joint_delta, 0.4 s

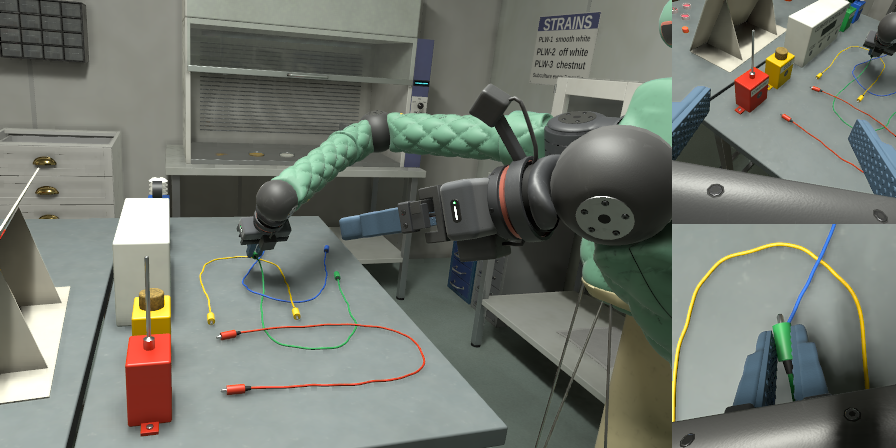R joints 72 79 -85 109 -129 103 128, 629 -690 62, -10 -63 -77, -99 15 0, 13. L joints 53 19 -22 98 -95 79 -32, 861 25 363, 20 -91 -37, -98 -19 -7, 110. Torso joints 665. Camera 1222 410 512, -58 -77 -28, -81 58 7

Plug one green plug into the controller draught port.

R499531502513443395346487
